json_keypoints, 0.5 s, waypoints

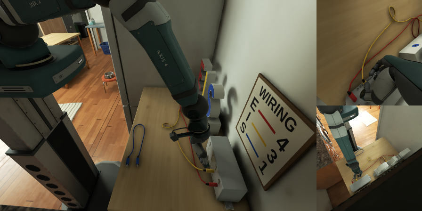R 641 -175 54, 32 -64 -70, 3 74 -67, 12, tips 17 28 106, 17 66 108, 6 44 74. Base. Camera 503 -454 541, -5 78 -62, 100 5 -3
{"arm": {"points": [602.4, -97.9, 137.2, 640.8, -186.6, 64.3, 641.7, -162.9, 43.0], "thumb": [17.3, 28.0, 106.3], "index": [17.5, 66.2, 107.7], "middle": [6.0, 43.6, 73.9]}, "base": [0.0, 0.0, 0.000]}

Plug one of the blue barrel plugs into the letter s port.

{"arm": {"points": [510.7, -85.8, 151.5, 521.9, -177.2, 72.8, 539.5, -154.9, 56.3], "thumb": [17.8, 27.3, 105.9], "index": [17.5, 65.9, 107.6], "middle": [6.0, 43.8, 74.1]}, "base": [0.1, 0.0, 0.000]}
